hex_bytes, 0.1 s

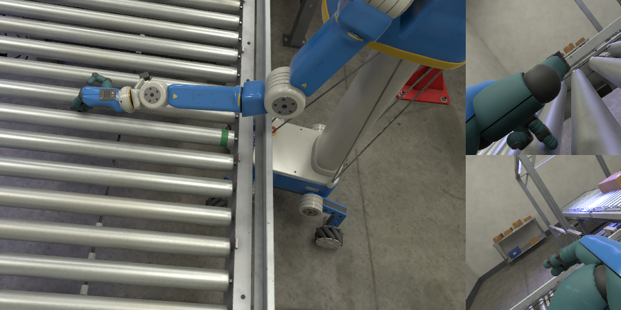R -9 503 953, -61 24 -76, -78 -2 62, 96, tips 15 -12 123, 21 106 124, 4 106 125. L -259 941 674, -57 82 3, 82 56 15, 0, tips 63 -57 51, 18 -48 124, 6 -43 75. Camera 942, 13 85 52, 99 -16 0

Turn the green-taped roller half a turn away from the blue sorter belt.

8008008008008008000008008008008008008008008008007E77E77E2800800800FFF800800800800800800800800800
